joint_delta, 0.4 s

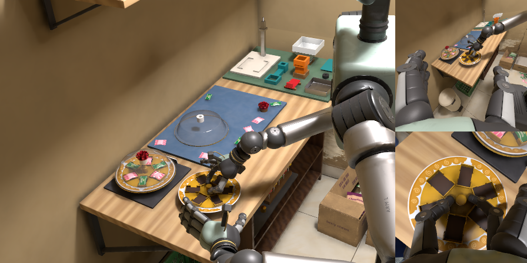R joints -6 18 -29 104 5 -52 98, 521 -117 58, 63 13 -77, 35 -93 12, 27, tips 0 -23 145, 23 102 129, 0 22 147, -23 102 129. L joints -35 59 34 112 -58 44 105, 403 310 351, 34 -91 -22, -91 -26 -32, 126, tips 0 76 145, 23 -74 147, 0 -74 147, -23 -74 147. Torso joints 888. Camera 170 1180 1230, 23 -79 -57, -97 -22 -8

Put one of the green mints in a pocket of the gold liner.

R497501512545490458499499t500500500i500499500m500499500r500499500
